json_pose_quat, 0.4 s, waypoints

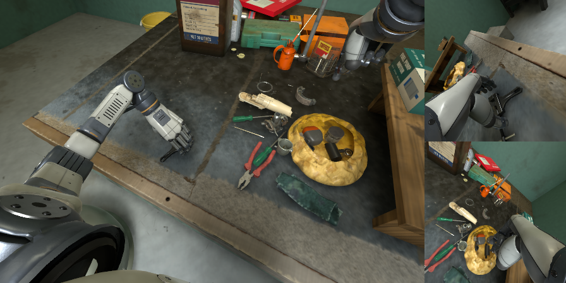R 522 -62 320, 0 0 -100, 100 0 0, 0, tips 21 44 81, 17 48 125, 6 44 75, -10 40 66, -22 39 59. L 405 300 33, 16 -5 -99, 29 96 0, 76, tips 15 -1 125, 21 -92 125, 4 -92 125, -12 -93 122, -28 -94 107. Camera 108 30 557, 55 24 -80, 41 -91 0
{"right": {"position": [0.522, -0.062, 0.320], "rotation": [0.000, 0.707, 0.707, 0.000], "gripper": 0.000, "thumb": [0.021, 0.044, 0.081], "index": [0.017, 0.048, 0.125], "middle": [0.006, 0.044, 0.075], "ring": [-0.010, 0.040, 0.066], "little": [-0.022, 0.039, 0.059]}, "left": {"position": [0.405, 0.300, 0.033], "rotation": [0.084, 0.144, 0.986, -0.011], "gripper": 0.076, "thumb": [0.015, -0.001, 0.125], "index": [0.021, -0.092, 0.125], "middle": [0.004, -0.092, 0.125], "ring": [-0.012, -0.093, 0.122], "little": [-0.028, -0.094, 0.107]}}

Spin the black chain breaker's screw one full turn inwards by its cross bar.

{"right": {"thumb": [0.021, 0.044, 0.080], "middle": [0.006, 0.043, 0.075], "ring": [-0.010, 0.040, 0.067]}, "left": {"position": [0.406, 0.299, 0.029], "rotation": [0.086, 0.144, 0.986, -0.010], "gripper": 0.075, "thumb": [0.015, -0.002, 0.124], "ring": [-0.012, -0.094, 0.122], "little": [-0.028, -0.095, 0.107]}}
